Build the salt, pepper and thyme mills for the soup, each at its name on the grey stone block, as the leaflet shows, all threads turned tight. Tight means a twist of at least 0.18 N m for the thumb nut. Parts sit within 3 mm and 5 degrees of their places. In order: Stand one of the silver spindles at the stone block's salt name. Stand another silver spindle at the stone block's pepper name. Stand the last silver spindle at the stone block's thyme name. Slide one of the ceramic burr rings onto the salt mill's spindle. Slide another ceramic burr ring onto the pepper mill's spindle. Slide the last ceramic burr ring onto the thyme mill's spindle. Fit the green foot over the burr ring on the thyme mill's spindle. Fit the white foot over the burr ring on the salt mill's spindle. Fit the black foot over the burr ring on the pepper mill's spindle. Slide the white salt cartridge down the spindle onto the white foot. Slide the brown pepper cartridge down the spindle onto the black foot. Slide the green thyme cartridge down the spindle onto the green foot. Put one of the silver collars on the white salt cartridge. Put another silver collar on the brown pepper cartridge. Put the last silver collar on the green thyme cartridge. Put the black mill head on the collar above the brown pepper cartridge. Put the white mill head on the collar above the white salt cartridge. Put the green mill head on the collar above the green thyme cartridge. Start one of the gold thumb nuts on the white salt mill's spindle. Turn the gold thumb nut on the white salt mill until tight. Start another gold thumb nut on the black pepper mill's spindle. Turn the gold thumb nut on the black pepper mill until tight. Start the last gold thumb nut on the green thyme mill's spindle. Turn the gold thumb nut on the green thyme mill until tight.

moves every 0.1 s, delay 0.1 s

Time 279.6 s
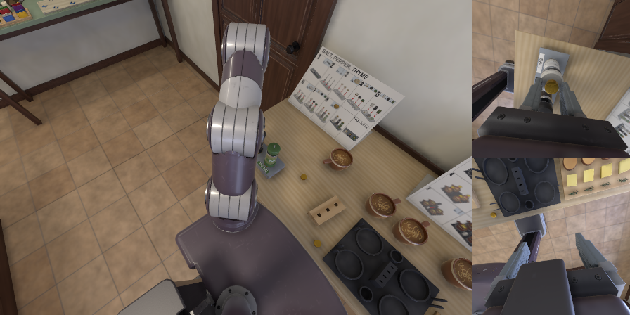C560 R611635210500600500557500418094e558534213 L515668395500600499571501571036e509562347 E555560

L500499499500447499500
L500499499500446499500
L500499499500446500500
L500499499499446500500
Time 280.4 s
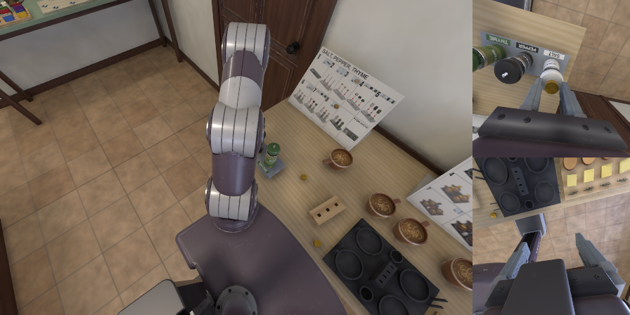C560 R611635210500600500557500418094e558534213 L516668395500600500428500570036e508562347 E555560

L500499499500446500500
L500499499500446499500
L500499499500446499500
L500499499500446499500
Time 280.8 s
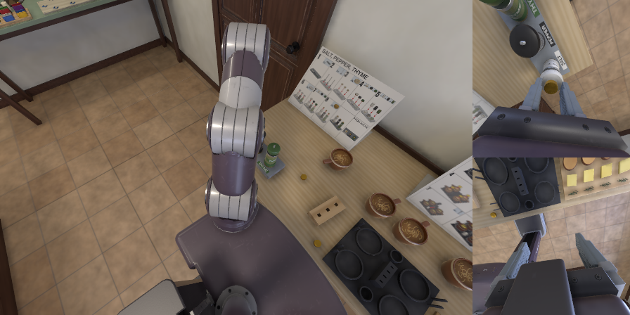C560 R611635210500600500557500418094e558534213 L515668395500600500400500498036e508562347 E555560

L500499499500446500500
L500499499500447500500
L500499499500447499500
L500499499500446499500
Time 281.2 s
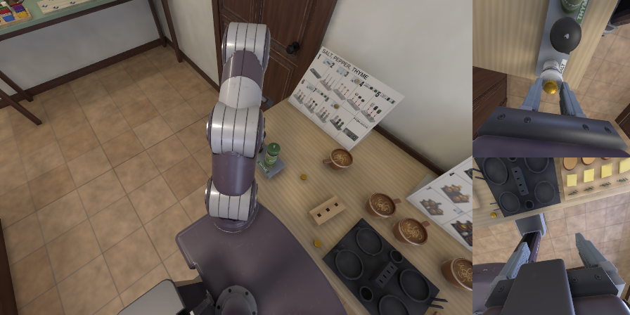C560 R611635210500600500557500418094e558534213 L515668395499600500431500427036e509562347 E555560

L500499499500446499500
L500499499500446500500
L500499499500446500500
L500499499500450500500
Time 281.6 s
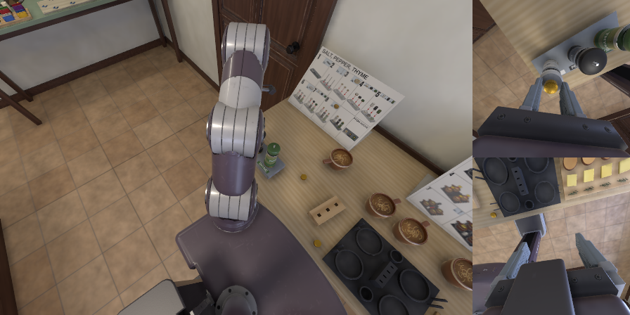C560 R611635210500600500557500418094e558534213 L515668395500600500504500400036e509562347 E555560

L500499499500469500500
L500499499500488500500
hold
L500499499501501500476
